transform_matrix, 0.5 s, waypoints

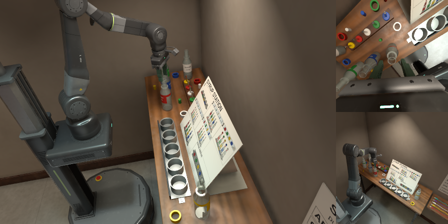R 485 121 213, 0 0 -100, -51 -86 0, 50. Base. Camera 425 -963 892, 4 76 -65, 98 -15 -11
matrix: 0.861 -0.509 0.003 0.485 -0.509 -0.861 0.001 0.121 0.002 -0.003 -1.000 0.213; gripper: 0.050
base: 0.000 0.000 0.000

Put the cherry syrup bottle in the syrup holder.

matrix: 0.861 -0.509 0.004 0.485 -0.509 -0.861 0.002 0.121 0.003 -0.003 -1.000 0.169
base: 0.000 0.000 -0.001
